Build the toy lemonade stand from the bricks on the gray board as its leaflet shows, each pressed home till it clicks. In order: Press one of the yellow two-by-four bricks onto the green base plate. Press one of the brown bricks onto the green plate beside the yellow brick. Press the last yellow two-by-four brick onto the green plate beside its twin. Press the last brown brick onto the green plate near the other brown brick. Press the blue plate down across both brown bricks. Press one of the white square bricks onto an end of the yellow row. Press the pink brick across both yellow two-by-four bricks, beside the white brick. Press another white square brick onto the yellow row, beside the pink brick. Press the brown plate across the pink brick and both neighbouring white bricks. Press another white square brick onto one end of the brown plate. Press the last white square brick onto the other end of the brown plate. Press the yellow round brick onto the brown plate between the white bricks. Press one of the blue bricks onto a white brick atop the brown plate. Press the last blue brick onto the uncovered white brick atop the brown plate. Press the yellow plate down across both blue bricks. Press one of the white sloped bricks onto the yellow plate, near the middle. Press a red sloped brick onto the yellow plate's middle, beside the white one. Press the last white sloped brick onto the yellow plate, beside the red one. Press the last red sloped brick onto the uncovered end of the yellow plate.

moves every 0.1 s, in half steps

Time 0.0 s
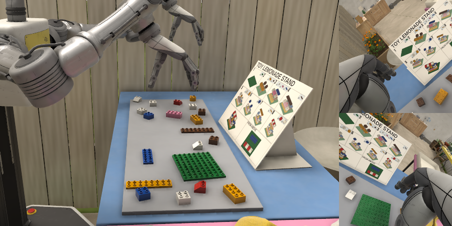C520 R501572501500600500600500496104t509490633i525612635m507613635r489613631e430551434 L514557612500600500400500504104t509510633i525388635m506387635r489387631e455553681

R498498500 L498498500
R498492500 L498494500
R498480500e502486502 L496480501e502484500
R498464500e502468502 L496464501e500466500
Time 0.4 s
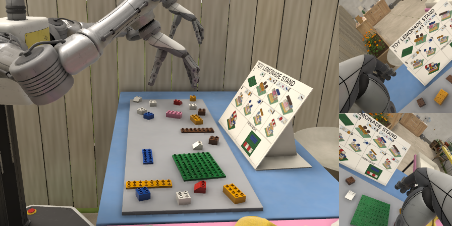C520 R501569501500600500600500496104t509490633i525612635m507613635r489613631e430549434 L514554612500600500400500504104t509510633i525388635m506387635r489387631e455552681

R496452501e505458503 L497452503e502458498
R496448501e505456505 L497448503e505456493
R498452502e505458503 L498452500e503458495
R498458500e505462503 L498458500e502460498
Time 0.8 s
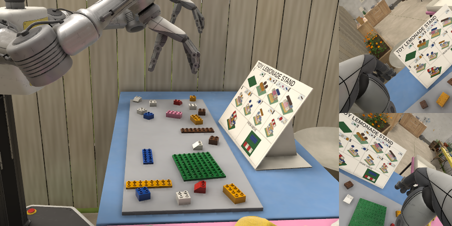C520 R501558501500600500600500496104t509490633i525612635m507613635r489613631e431539434 L514543612500600500400500504104t509510633i525388635m506387635r489387631e455542681

R498456500e502460502 L498456500e502460498
R498460500e502464502 L498460500e502464498
R496474501e502474502 L498474500e502474498
Re502488502 Le500488502
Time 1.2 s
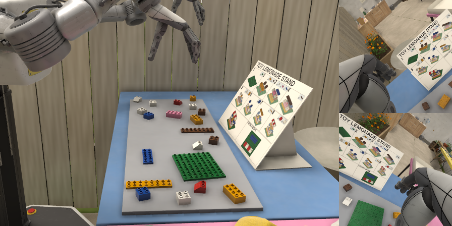C520 R501551501500600500600500496104t509490633i525612635m507613635r489613631e430531434 L514537612500600500400500504104t509510633i525388635m506387635r489387631e455534681

hold
hold
hold
L496496501
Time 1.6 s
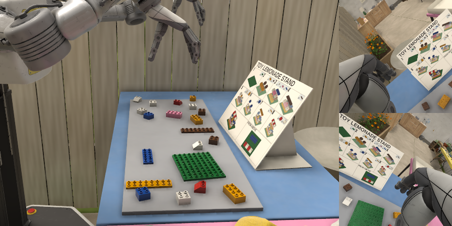C520 R501552501500600500600500496104t509490633i525612635m507613635r489613631e430531434 L514537612500600500400500504104t509510633i525388635m506387635r489387631e455533681

B500498500
B501492502
B503481505
B505470507
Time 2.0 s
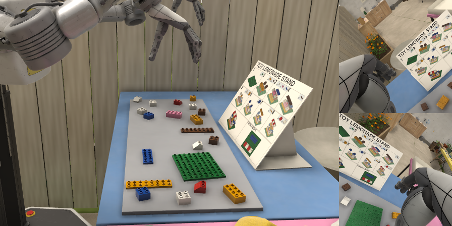C520 R502551498500600499600500497104t509490633i525612635m507613635r489613631e432531430 L514537609500600499400500503104t509510633i525388635m506387635r489387631e455533678

B507460509
B509452510
B510445512
B511440514
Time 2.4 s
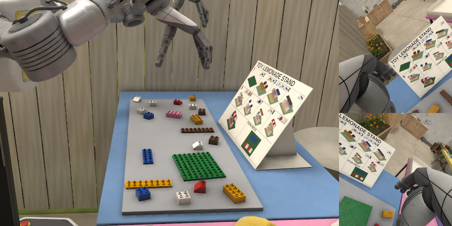C520 R508552479500600500600500500104t509490633i525612635m507613635r489613631e439531412 L516537591500600500400500499104t509510633i525388635m506387635r489387631e454533661

B511437515
B511435514
B511436514
B511440514
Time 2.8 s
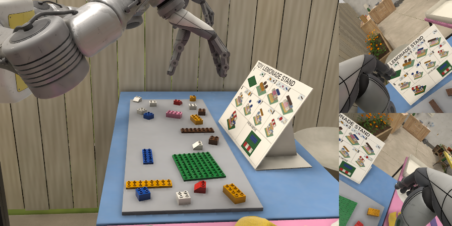C520 R516552458500600500600500505104t509490633i525612635m507613635r489613631e450531388 L519537570500600500400500495104t509510633i525388635m506387635r489387631e454533637

B510445512
B508452511
R497496507 B507460509
B505470507
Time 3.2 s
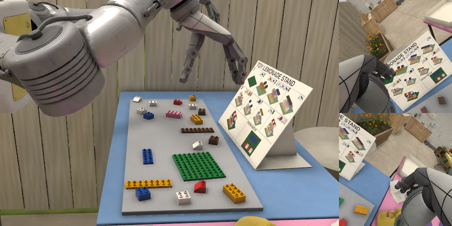C520 R522552444500600500600500508104t509490633i525612635m507613635r489613631e459531370 L522537556500600500400500492104t509510633i525388635m506387635r489387631e455533619

B503480504
hold
hold
hold
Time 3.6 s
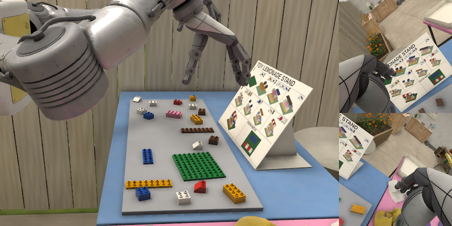C520 R523552441500600500600500509104t509490633i525612635m507613635r489613631e461531366 L522537553500600500400500491104t509510633i525388635m506387635r489387631e455533615

hold
hold
hold
hold
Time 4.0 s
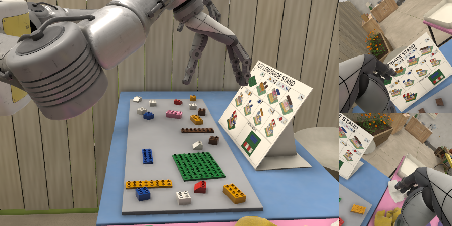C520 R523552441500600500600500508104t509490633i525612635m507613635r489613631e461531366 L522537553500600500400500492104t509510633i525388635m506387635r489387631e455533615

hold
hold
hold
Lr500507501
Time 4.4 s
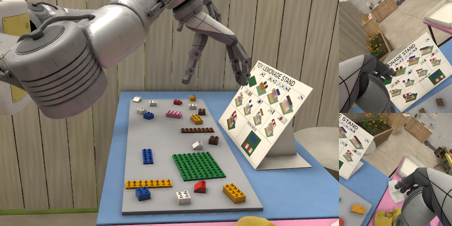C520 R523552441500600500600500508104t509490633i525612635m507613635r489613631e461531366 L522537553500600500400500491104t509510633i525388635m506387635r489387631e455533615

Lr499535497
Li501500500r500565471
Lr501556448
Lr503529447
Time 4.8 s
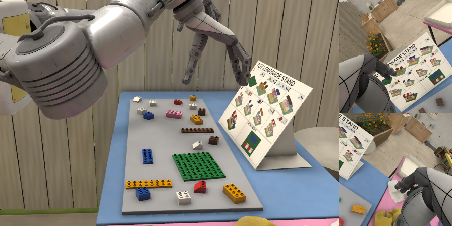C520 R523552441500600500600500508104t509490633i525612635m507613635r489613631e461531366 L522537553500600500400500491104t509510633i526388635m506387635r488451602e455533615

Lr501506474
Lr500502493
Lr500500496
L499506504t501495501i500504501m500503500
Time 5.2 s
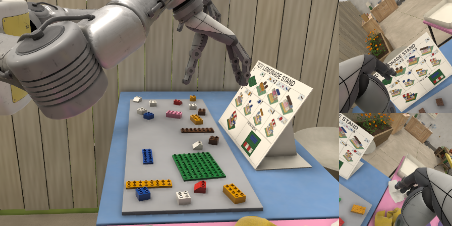C520 R523552441500600500600500508104t509490633i525612635m507613635r489613631e461531366 L522537553500600500400500491104t509510633i526388635m506388635r489457573e455533615

L498522511500498500500t501492501i500507501m500507500e485496516
L500542520500496500500t502490500i500510500m500510500e475500528
Re502500502 L501562533500496500500t502490500i500510500m500510500e472524529
L503584542500494500500t502490500i500510500m500510500
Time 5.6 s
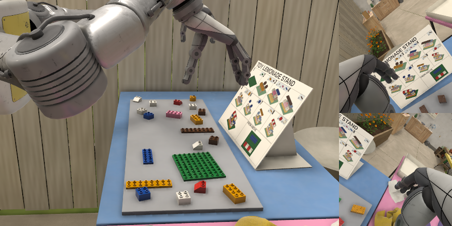C520 R523552441500600500600500508104t509490633i525612635m507613635r489613631e461531366 L523548558500600500401500489081t511497634i526401636m506399635r489457572e450535620

L504600548500492498500t502490500i500510500m500510500
L505608552500492498500t502490500i500510500m500511500
L505608552500492500500t502490500i500510500m500511500
L505606550500492500500t502490500i500510500m500511500
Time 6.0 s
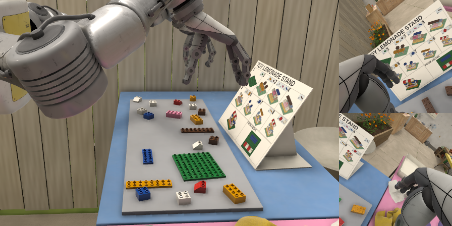C520 R523552441500600500600500508104t509490633i525612635m507613635r489613631e461531366 L525572570500600500401500483055t513485634i526414636m506413635r489457572e441547626

L505608550500492500500t500499500i500501500m500501500e462570514
L505608552500492498500t501488499i499506499m500506499r500500498e463568510
L505608552500490498500t500501500i500504500m500503500r500500499e465556508
L503608551500490500500t500498500i500504500m500505500e468548505
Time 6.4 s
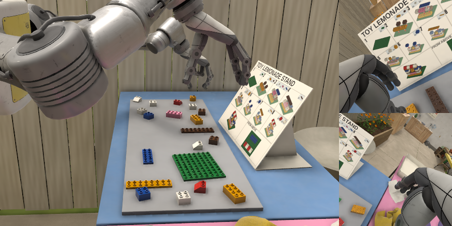C520 R523552441500600500600500509104t509490633i525612635m507613635r489613631e461531366 L527596581500600500403499476043t514478634i525420636m506419635r489457570e433560629

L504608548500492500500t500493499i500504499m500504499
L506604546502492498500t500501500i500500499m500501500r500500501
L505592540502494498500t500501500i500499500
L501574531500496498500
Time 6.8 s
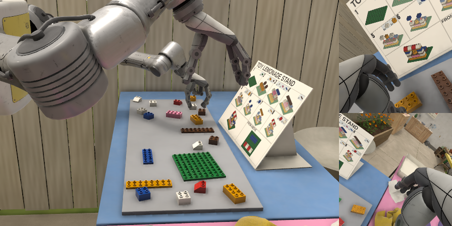C520 R523552441500600500600500508104t509490633i525612635m507613635r489613631e461531366 L528618591499600500404499472042t514478634i525420635m506421635r489457571e427571629

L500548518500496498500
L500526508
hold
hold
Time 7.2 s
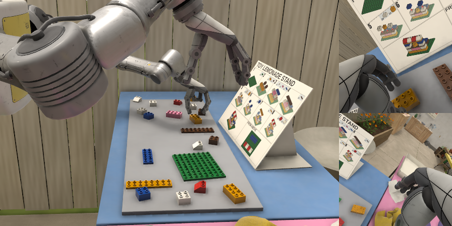C520 R523552441500600500600500508104t509490633i525612635m507613635r489613631e461531366 L528624593500600500405500470042t514478634i525420635m506420635r489457571e425574629

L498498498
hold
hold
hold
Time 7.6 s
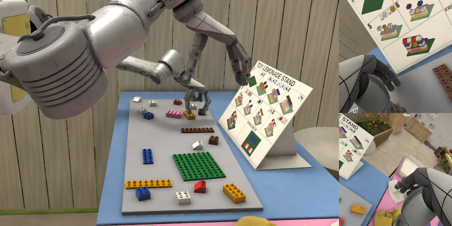C520 R523552441500600500600500508104t509490633i525612635m507613635r489613631e461531366 L528624592500600500405500470042t514478634i525420635m506420635r489457571e425574629

hold
L486500528
L474506551500498500500
L480514537e479492515
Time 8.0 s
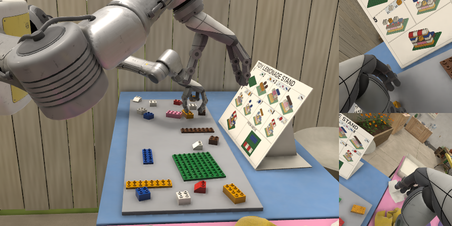C520 R523552441500600500600500509104t509490633i525612635m507613635r489613631e461531366 L525625599500600500405500469042t514478634i525420635m506420635r489457571e421573631

L492520512
L498524500
L498522498t500499500i500501500m500501500
L498512498t501496500i500505500m500505500
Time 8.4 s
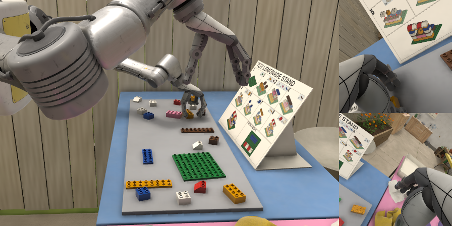C520 R523552441500600500600500508104t509490633i525612635m507613635r489613631e461531366 L525630599500600500405500469041t514478634i525421635m506421635r489457571e420575631

L498504500t501492500i500508500m500508500
L498500500t502490500i500510500m500510500
Lt501491501i500505500m500505500
Lt500498500i500505500m500505500
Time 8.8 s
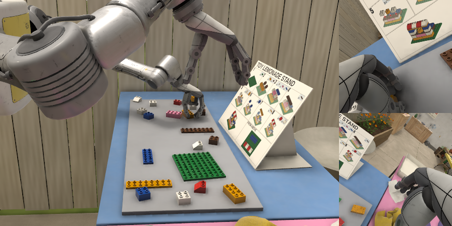C520 R523552441500600500600500508104t509490633i525612635m507613635r489613631e461531366 L525631600500600500405500469021t516467634i525430635m506431635r489457571e420575631

Lt500498500i500504500
Lt500497499i500502499m500502499
Lt501489497i499504498m500504498r500499498
L498496498t500499500i500501500m500501500r500499500
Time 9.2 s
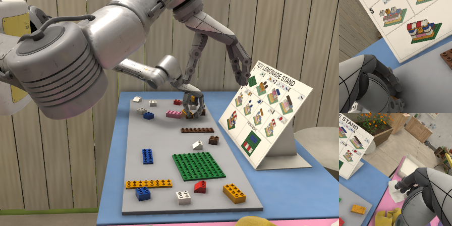C520 R523552441500600500600500508104t509490633i525612635m507613635r489613631e461531366 L525630600500600500405500469011t517461633i525435634m506435634r489456570e420575631

Lt500499500m500501500
Lt500493498i500504499m500504499r500500498
Lt499503501i500499501m500499501r500501500
Lt500497500i500502500m500501500r500501500
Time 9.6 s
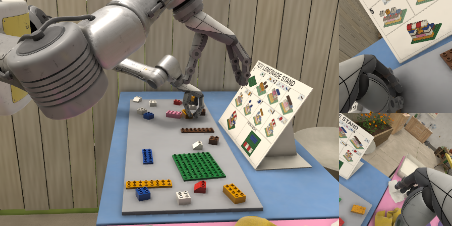C520 R523552441500600500600500508104t509490633i525612635m507613635r489613631e461531366 L525630599500600500405500469010t517461633i525435635m506436635r489457570e420575631

Lt499506502i500497501m500497501r500500502
Lt499507501i500495500m500495501r500500501
Lt498511501i500491501m500491501
Lt498511500i500489500m500489500
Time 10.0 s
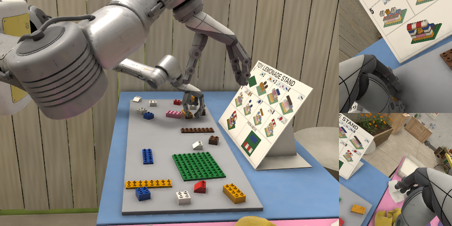C520 R523552441500600500600500508104t509490633i525612635m507613635r489613631e461531366 L525630599500600500405500469025t515470634i525429636m506429636r489457571e420575631

Lt498510500i500490500m500490500
hold
hold
hold
hold
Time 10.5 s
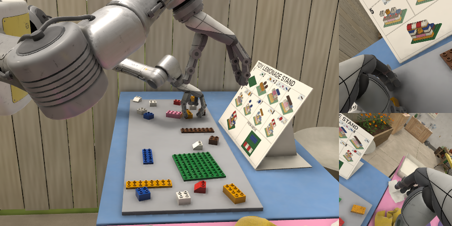C520 R523552441500600500600500508104t509490633i525612635m507613635r489613631e461531366 L525630599500600500405500469041t514478634i525420636m506421635r489457571e420575631

L498488498
L498474498
L498466500
L498468500
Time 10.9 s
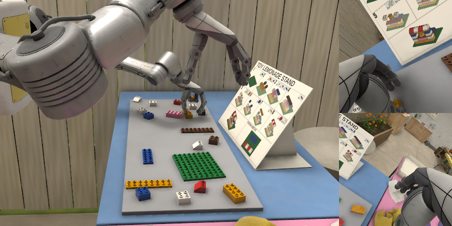C520 R523552441500600500600500508104t509490633i525612635m507613635r489613631e461531366 L525627599500600500405500469041t514478634i525420636m506421635r489457571e420573632

L498478498
L498488498
hold
hold
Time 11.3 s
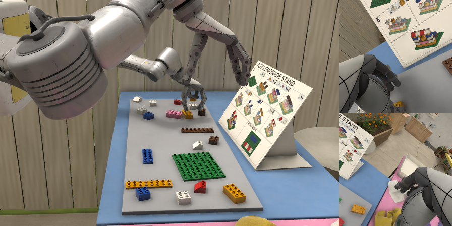C520 R523552441500600500600500508104t509490633i525612635m507613635r489613631e461531366 L525623599500600500405500469041t514478634i525420636m506421635r489457571e420572632

hold
L496492501500508500500t500503500i500498500m500497500
L497486503500518500500t499506500i500494500m500494500
L495486507500530500500t499509500i500491500m500491500
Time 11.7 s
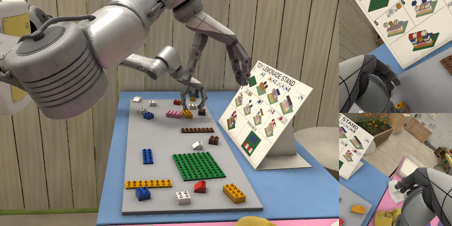C520 R523552441500600500600500509104t509490633i525612635m507613635r489613631e461531366 L524622600500600500403500476047t513480634i525418636m506418636r489457571e419570634

L494490510500542500500t498510500i500490500m500490500
L492492510500552500500t498511500i500490500m500490500
L490492512500558498500i500493500
L490494512498562498500
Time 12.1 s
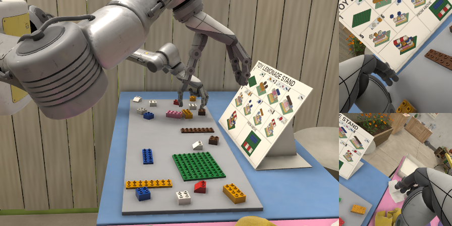C520 R523552441500600500600500508104t509490633i525612635m507613635r489613631e461531366 L523621602500600501402500519072t511494634i525405636m506405636r489457571e416561638

L493496514498562500500
L493496514500562500500
L492496512500560500500
L490498512498560500500
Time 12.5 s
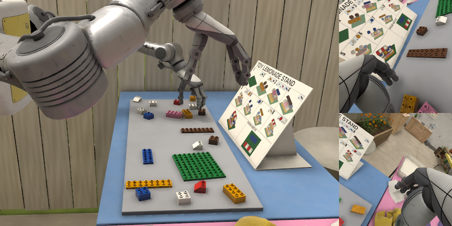C520 R523552441500600500600500508104t509490633i525612635m507613635r489613631e461531366 L522621605500600501417500556074t511494634i525405636m506405636r489457571e417553639

L490498512498562500500
L492498510498562500500
L492500508500560502500
L492502508500556502500
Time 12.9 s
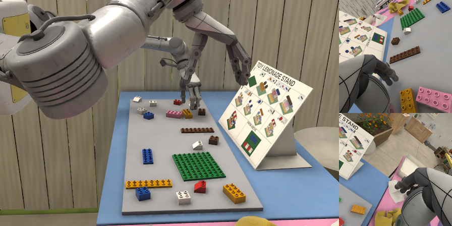C520 R523552441500600500600500508104t509490633i525612635m507613635r489613631e461531366 L520621608501600500451500587074t511494634i525405636m506405636r489457571e424555636

L493504506498548502500
L495510503500532502500
L497510503500518502500
L496506501500510502500
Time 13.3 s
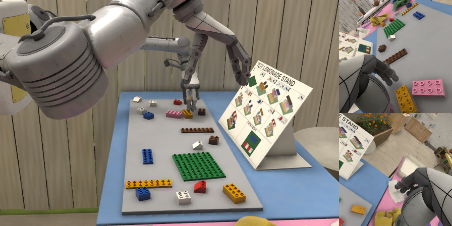C520 R523552441500600500600500508104t509490633i525612635m507613635r489613631e461531366 L519623609500600499476501597074t511494634i525405636m506405636r489457571e431558631

hold
hold
L497512497
L499528494
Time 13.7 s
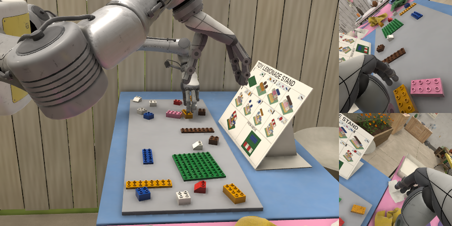C520 R523552441500600500600500508104t509490633i525612635m507613635r489613631e461531366 L519624609500600500477500597074t511494634i525405636m506405636r489457571e431559631

L499530496
L498524498t500501500i500501500m500502500
L496514499t500497500i500505500m500505500
L498504498t501494500i500508500m500508500e505498495
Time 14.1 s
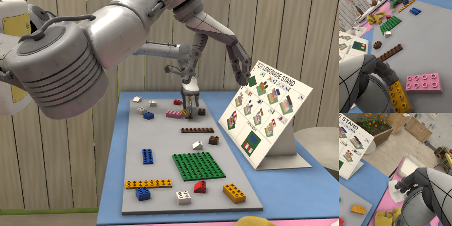C520 R523552441500600500600500509104t509490633i525612635m507613635r489613631e461531366 L519630609500600500477500597069t511493634i525408636m506408636r489457571e432562629

Lt502491500i500510500m500510500
L498498498t502491500i500504500m500505500
Lt500501500i501500500m500501500
Lt500488499i500506499m500506498r500500498
L498496498t502474496i499513498m500513496r500500497
L498478498t503463492i498518497m500517495r500500497
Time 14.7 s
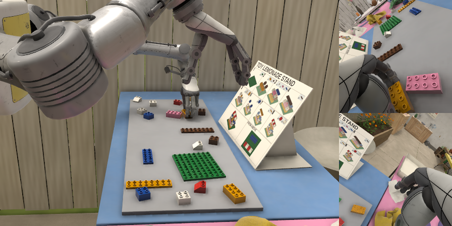C520 R523552441500600500600500508104t509490633i525612635m507613635r489613631e461531366 L519630609500600500477500597059t512489634i526414635m507414635r489457570e432561630

L498456498t502465493r500500497
L496430493t503463492i498520497m499520495r500500497
L498412480t503463492r500500497
L497410449t503463492r500500497
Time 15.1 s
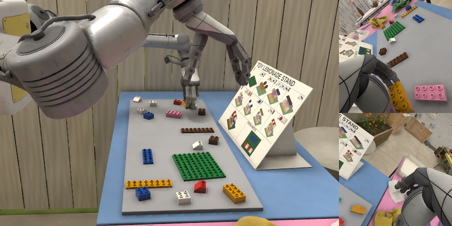C520 R523552441500600500600500508104t509490633i525612635m507613635r489613631e461531366 L519619608500600500477500597058t512488634i526414635m506414635r489457566e430555632

L494422415500500500500t503464492i499518497m500518496r500499497e503464505
L492448391t503465493r500499497
L491476377t502467493i499517497m500517496
L490496371t502468494i498516498r500499498
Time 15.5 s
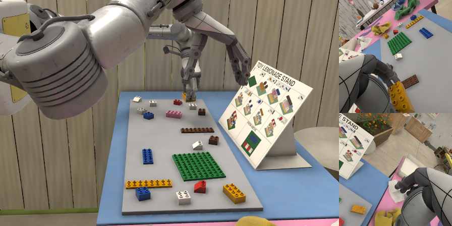C520 R523552441500600500600500508104t509490633i525612635m507613635r489613631e461531366 L518605585500600501477499597058t512488634i526415635m507414635r489456562e431550633

L491508373498502498500t502469494m499516496
L491516373t502470495i498515498m499515496r500499499
L491518373t502471495r499498499e543524464
L491522375t502471495
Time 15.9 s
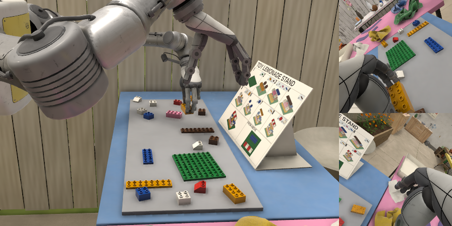C520 R523552441500600500600500508104t509490633i525612635m507613635r489613631e461531366 L516609557500600500477500597058t512488634i526414635m507414635r489454561e439555627

L491526375t502471495
L491530375500502500500t502471495
L491532377t502470495
L491534377t502469495
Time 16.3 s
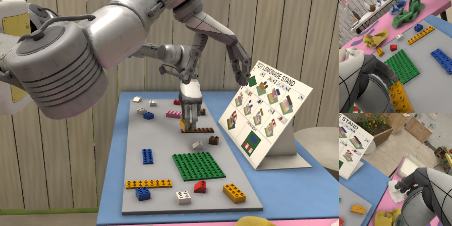C520 R523552441500600500600500508104t509490633i525612635m507613635r489613631e461531366 L515615529499600501478499598058t512488634i526414635m507414635r488453560e449563615

L490536379t502469494
L491536393498502498500t502469494
L493534411t502469494
L495528440t502469494i499516497m500516496
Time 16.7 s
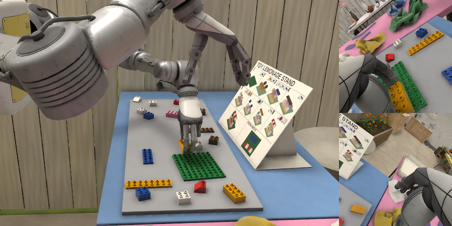C520 R523552441500600500600500508104t509490633i525612635m507613635r489613631e461531366 L513623505499600500479499598058t512488634i526414635m507414635r488453560e457571600

L497522468t502468494
L498512490t502469494
L498502498500500498500t502469494
Lt502469495i498515498
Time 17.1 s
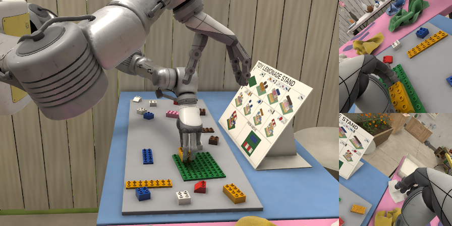C520 R523552441500600500600500509104t509490633i525612635m507613635r489613631e461531366 L513626501500600500479500598058t512489634i526415635m507415635r488453560e458574597

Lt502469495
L498500502t502469495
Lt502470495
L497500505t503469495
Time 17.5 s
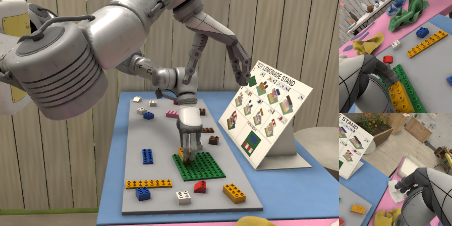C520 R523552441500600500600500508104t509490633i525612635m507613635r489613631e461531366 L513626501500600500479500598058t512489634i526415635m507415635r488453560e458574597

L497500505t503469495
Lt503469495
Lt503469495
Lt503469495
Lt503469495
L498500500t503469495e504494499
